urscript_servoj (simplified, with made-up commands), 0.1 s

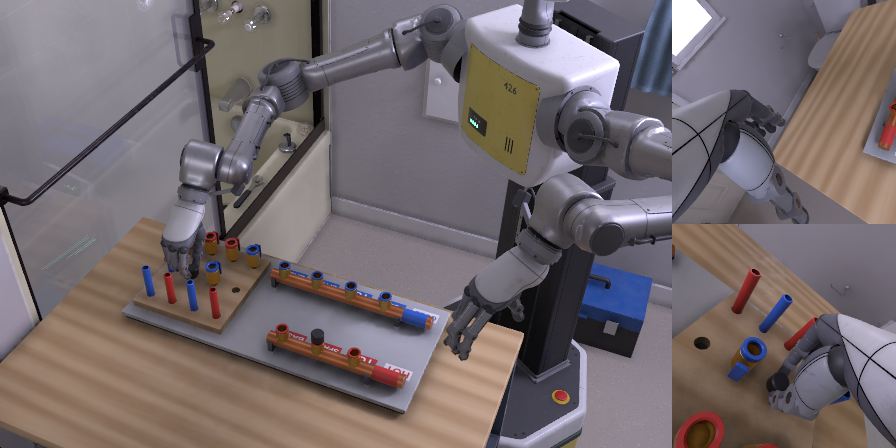R joints 59 42 -57 83 61 -55 17, 781 -154 59, 1 0 -100, 82 57 1, 9, tips 15 31 134, 17 66 135, 7 47 79, -11 44 70. L joints 21 108 -12 105 -83 58 -160, 525 457 304, 0 0 -100, -100 0 0, 104, tips 9 10 133, 25 -112 135, 6 -113 135, -11 -113 131. Torso joints 702. Base. Camera 1162 1071 1230, -39 -66 -64, -86 52 0
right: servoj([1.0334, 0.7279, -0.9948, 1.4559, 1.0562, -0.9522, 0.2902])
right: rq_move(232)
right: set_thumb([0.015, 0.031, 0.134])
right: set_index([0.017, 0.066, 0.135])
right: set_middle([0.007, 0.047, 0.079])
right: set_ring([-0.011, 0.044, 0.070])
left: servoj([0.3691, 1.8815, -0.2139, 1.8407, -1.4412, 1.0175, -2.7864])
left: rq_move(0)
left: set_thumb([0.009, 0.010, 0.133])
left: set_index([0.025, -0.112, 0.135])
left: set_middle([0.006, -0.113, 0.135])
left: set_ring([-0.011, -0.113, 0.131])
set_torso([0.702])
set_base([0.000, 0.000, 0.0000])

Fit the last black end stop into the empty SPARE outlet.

right: servoj([1.0333, 0.7281, -0.9947, 1.4570, 1.0557, -0.9524, 0.2908])
right: rq_move(255)
right: set_thumb([0.020, 0.071, 0.115])
right: set_index([0.025, 0.029, 0.116])
right: set_middle([0.007, 0.047, 0.075])
right: set_ring([-0.011, 0.044, 0.067])
left: servoj([0.3680, 1.8831, -0.2139, 1.8409, -1.4398, 1.0159, -2.7866])
set_base([0.000, 0.000, 0.0001])
